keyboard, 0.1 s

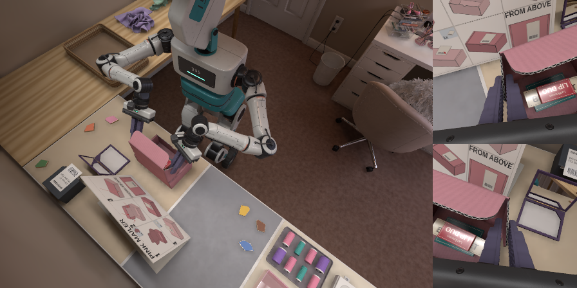R -313 957 530, -24 82 -51, -91 0 42, 12. L -134 958 390, -44 82 -35, -62 0 78, 6. Base. Camera 1132, 5 88 48, 100 -6 0

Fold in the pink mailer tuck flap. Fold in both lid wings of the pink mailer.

R> a3 q4 z16 L> d1 s2 e4 z22
